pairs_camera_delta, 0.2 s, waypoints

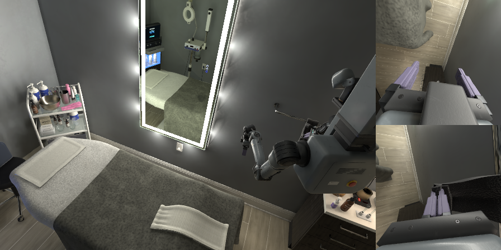R 886 87 1771, -17 26 95, 38 -87 31, 6. L 445 189 1834, 1 74 67, 35 -63 69, 94. Base. Camera 1613, 11 -77 -62

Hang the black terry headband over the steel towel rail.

R: position x=+0 y=+0 z=+1 rotation rx=+0.0 ry=+0.0 rz=+0.2 grip=-1 | L: position x=+0 y=+0 z=+0 | base forward=+0 left=+0 turn_left=+0.0
